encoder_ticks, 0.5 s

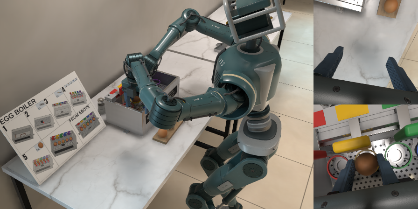R joints 111 -5 -118 81 -88 65 94, 514 66 126, 39 -5 -92, -14 -99 -1, 41. L joints 121 61 -108 114 107 -92 -47, 401 270 221, 0 0 -100, -99 14 0, 80. Torso joints 374. Base. Camera -84 1220 1005, 31 -75 -59, -92 -38 -1
3308,1997,707,2970,1043,2790,3113,41,3424,2741,817,3342,3266,996,1510,80,374,0,0,2048

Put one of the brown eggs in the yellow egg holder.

3297,1994,700,2967,1034,2781,3117,36,3424,2741,816,3342,3266,996,1509,80,374,0,0,2048
